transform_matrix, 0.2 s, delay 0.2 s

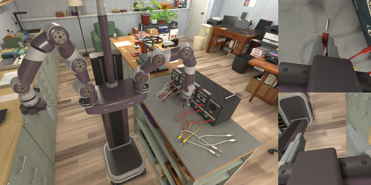R 149 -434 303, 0 0 -100, 0 -100 0, 94. L 166 523 72, -17 14 -98, 62 78 0, 13. Base. Camera 831 -154 889, -73 30 -62, 39 92 0
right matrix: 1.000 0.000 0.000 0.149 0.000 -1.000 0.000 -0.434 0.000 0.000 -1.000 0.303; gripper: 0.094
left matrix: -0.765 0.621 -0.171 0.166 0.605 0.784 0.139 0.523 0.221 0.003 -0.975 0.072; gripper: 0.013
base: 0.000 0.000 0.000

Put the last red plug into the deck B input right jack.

right matrix: 1.000 0.000 -0.001 0.149 0.000 -1.000 -0.001 -0.435 -0.001 0.001 -1.000 0.303
left matrix: -0.428 0.896 -0.115 0.149 0.869 0.443 0.220 0.543 0.248 -0.006 -0.969 0.093; gripper: 0.000
